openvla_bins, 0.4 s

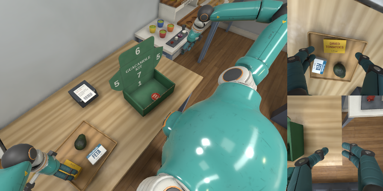R 259 -282 874, -13 44 89, 64 -64 42, 34, tips 0 -26 145, 12 25 146, -12 25 147. L -336 297 582, 0 55 84, -91 -35 23, 105, tips 0 62 146, 12 -60 147, -12 -60 147. Base. Camera 1564, -1 -56 -83

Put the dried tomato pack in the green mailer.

128 128 128 128 128 128 69 128 128 128 128 128 128 128 128 128 129 145 157 128 128 128 213 128 128 128 128 128 128 128 128 128 128 128 128
